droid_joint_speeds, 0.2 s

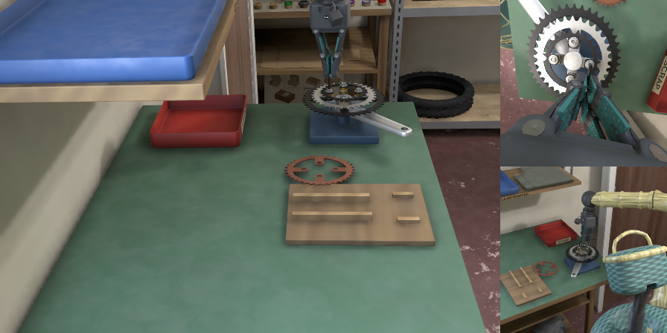R joints 156 51 21 99 -51 -78 134, 690 -464 138, -1 8 -100, 91 -41 -4, 4. Torso joints 453. Camera 1052 818 667, -11 -85 -51, -99 16 -6

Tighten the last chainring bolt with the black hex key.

[0.00, 0.00, 0.00, 0.00, 0.00, 0.00, 0.00, 1.00, 0.000]
